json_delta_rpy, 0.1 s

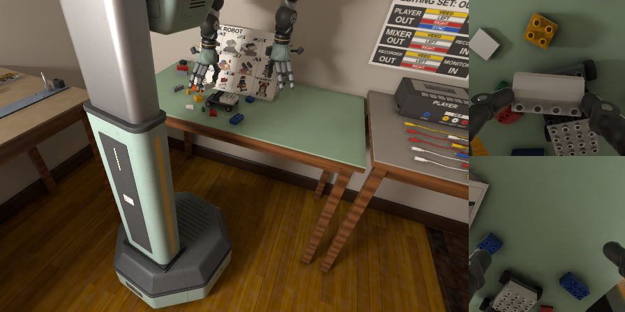R 461 -207 890, 1 0 -100, -66 -75 0, 100, tips 0 -59 145, 23 103 129, 0 58 147, -23 103 129. L 356 58 838, -3 0 -100, 99 -17 -3, 57, tips 0 39 145, 23 -81 144, 0 -36 146, -23 -79 145. Base. Camera -510 -574 1299, 68 37 -63, 52 -85 7

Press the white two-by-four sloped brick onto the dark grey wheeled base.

{"left": {"position": {"x": 4.5, "y": -5.6, "z": -4.6}, "rotation": {"roll": 0.0, "pitch": 0.1, "yaw": 6.3}, "grip": 0.34}}
